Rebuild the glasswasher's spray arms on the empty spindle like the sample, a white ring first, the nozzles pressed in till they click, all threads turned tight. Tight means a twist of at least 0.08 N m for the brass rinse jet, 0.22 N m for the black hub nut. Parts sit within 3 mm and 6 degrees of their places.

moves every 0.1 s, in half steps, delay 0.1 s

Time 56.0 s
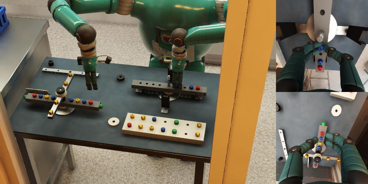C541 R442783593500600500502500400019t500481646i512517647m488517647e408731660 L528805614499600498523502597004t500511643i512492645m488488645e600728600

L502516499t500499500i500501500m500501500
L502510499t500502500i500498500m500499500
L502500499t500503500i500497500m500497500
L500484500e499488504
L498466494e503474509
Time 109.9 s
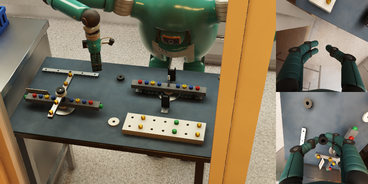C541 R449787625499600500511500401014t500485645i512516646m488516647e399731681 L577782560498600496487503599019t500519645i512483647m488483646e633728614

R603500472499514498500
R603500479499514498500
R605500484499514498500e548486415
R606500488499514498500e558482418
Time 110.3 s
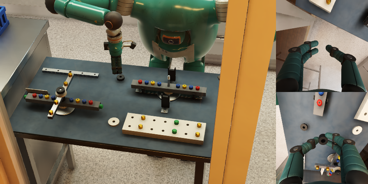C541 R471787621500600500501500400014t500485645i512516646m488516647e408730661 L577782560498600496487503599019t500519645i512483647m488483646e633728614

R606500488500516500500
R604502489500516500500
R608502487499514498500
R606502488499514498500
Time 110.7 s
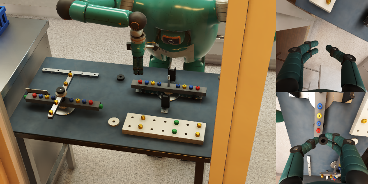C541 R494787619500600501490500401014t500485645i512516646m488516647e424727644 L577782560498600496487503599019t500519645i512483647m488483646e633728614

R604502489500514500500e588484442
R600502490500514500500
R582502492497512499500
R559504494497508499500m500488495
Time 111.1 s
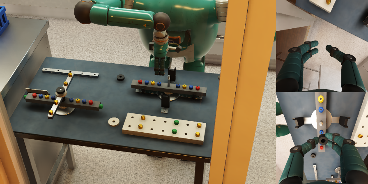C541 R515788617499600500480500402014t500485645i512516646m488516647e442725633 L577782560498600496487503599019t500519645i512483647m488483646e633728614

R532504495499504498500
R512506498
hold
R500502500
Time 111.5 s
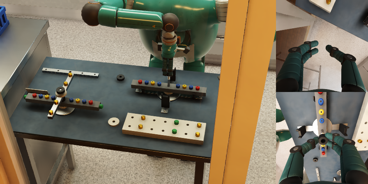C541 R519789616500600500478500402014t500485645i512516646m488516646e446725631 L577782560498600496487503599019t500519645i512483647m488483646e633728614

hold
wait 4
R503508501501500502500
R503516501503500503500
R503524501
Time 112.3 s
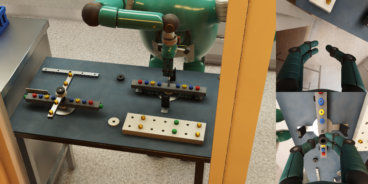C541 R520790616499600501478501402014t500485645i512516646m488516646e447726630 L577782560498600496487503599019t500519645i512483647m488483646e633728614

R500532500
R500548500
R500560500t500509497i500493498m500491497
R500552500t500503499i500498499m500497499e502520493
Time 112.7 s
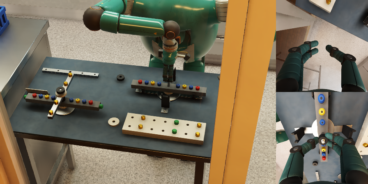C541 R520800617499600502478501402014t500485645i512516646m488516646e447731628 L577782560498600496487503599019t500519645i512483647m488483646e633728614

R500534500t500499500i500501500m500501500
R501516502t500498500i500502500m500502500
Rt500497500i500503500m500503500
Rt500496500i500504500m500504500
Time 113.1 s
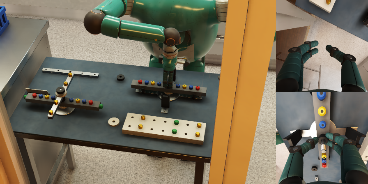C541 R520805617499600502478501402019t500482646i512518646m488518647e448733628 L577782560498600496487503599019t500519645i512483647m488483646e633728614

Rt500494500i500506500m500505500
Ri500504500m500503500
Ri500502500
hold
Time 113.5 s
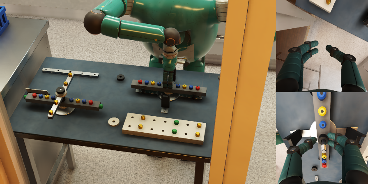C541 R520805617499600502478501402029t500476646i512523646m488522647e447733628 L577782560498600496487503599019t500519645i512483647m488483646e633728614

hold
R499496498
R499474498
R500448500
R500434500
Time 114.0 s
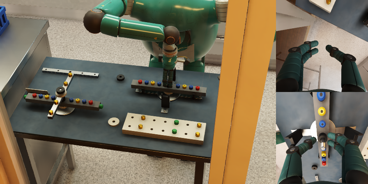C541 R520799617499600501478501402029t500476646i512523646m488522647e447730629 L577782560498600496487503599019t500519645i512483647m488483646e633728614

R496436501
R477456506
R453480510
R425494516e432494537
